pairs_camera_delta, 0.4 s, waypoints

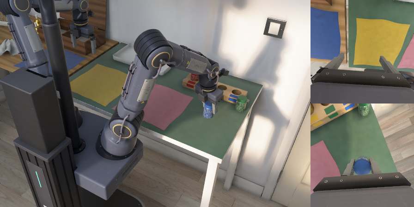R 231 17 1312, 18 66 73, 64 48 -60, 42. L -351 -276 1546, -2 79 61, 87 32 -38, 110. Base. Camera 912, 2 -79 -61

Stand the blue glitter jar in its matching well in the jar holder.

R: position x=+90 y=-71 z=+87 rotation rx=+0.1 ry=+0.2 rz=-0.3 grip=-6 | base forward=+0 left=+0 turn_left=+0.0
